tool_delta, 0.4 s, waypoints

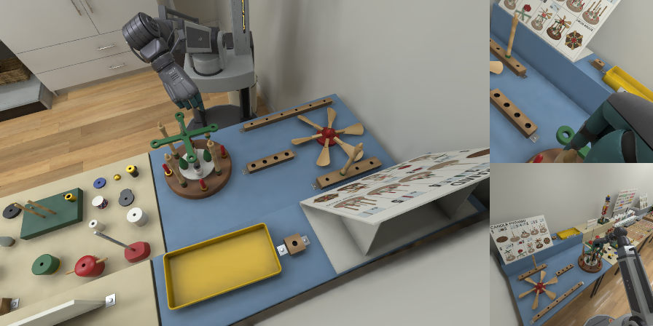R -166 498 525, 17 98 12, 56 0 -83, 0, tips 15 32 122, 16 62 122, 7 32 71, -8 28 65, -17 31 57. Base. Camera 1549, -4 85 53, 100 5 0

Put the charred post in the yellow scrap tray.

R566530455498496502500t501511497i502489497m500501499r500500497l500500500 B500500500
